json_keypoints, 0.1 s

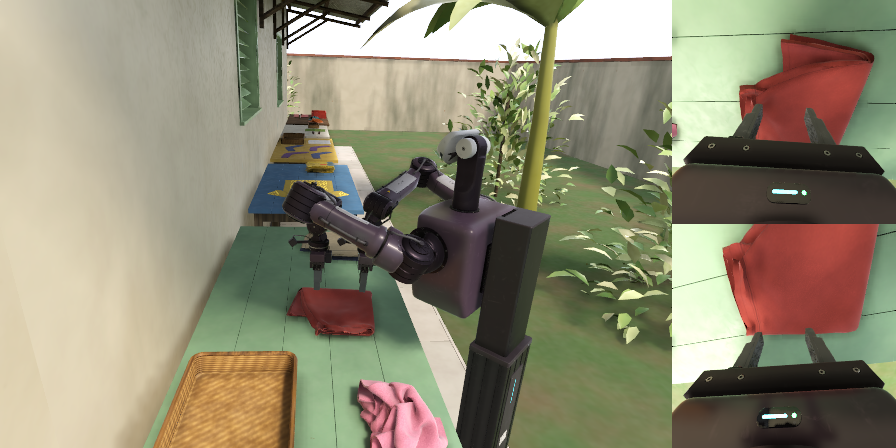R 353 64 937, 0 9 -100, 66 -75 -7, 60. L 467 166 937, -5 5 -100, 66 -75 -7, 61. Base. Camera -451 1050 1625, 65 -68 -35, -72 -70 3
{"right": {"points": [352.8, 52.5, 1056.1, 326.9, 94.0, 939.4, 379.8, 33.6, 933.9]}, "left": {"points": [472.7, 159.3, 1056.4, 493.5, 135.6, 933.8, 440.3, 195.9, 939.6]}, "base": [0.0, 0.0, 0.000]}

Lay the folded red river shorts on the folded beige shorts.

{"right": {"points": [351.2, 54.2, 1056.5, 325.4, 95.5, 939.7, 378.2, 35.2, 934.4]}, "left": {"points": [471.0, 160.9, 1056.8, 491.9, 137.1, 934.2, 438.7, 197.3, 940.0]}, "base": [13.5, -12.4, 0.000]}
